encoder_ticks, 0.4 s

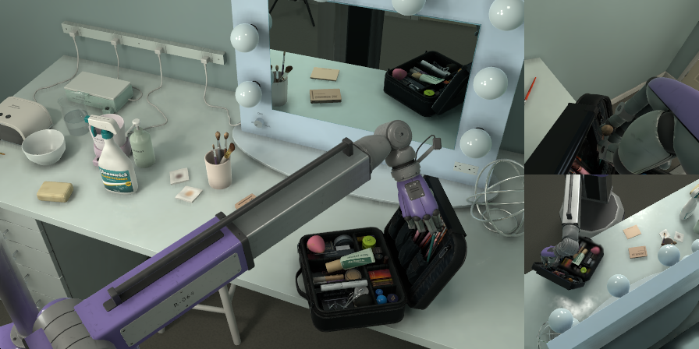R joints -15 97 302 -43 -99 122, 854 63 245, 34 -12 -93, -28 -96 2, 0, tips 15 40 122, 23 57 122, 6 54 123, -9 31 76, -18 32 68. Torso joints 594. Camera 174 -710 1290, 25 70 -67, 93 -37 -4
1882,3149,302,1558,923,3431,0,15,40,122,23,57,122,6,54,123,-9,31,76,-18,32,68,594

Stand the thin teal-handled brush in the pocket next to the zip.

1886,3123,307,1574,922,3427,0,15,41,121,23,56,122,6,53,123,-9,31,76,-17,32,68,594
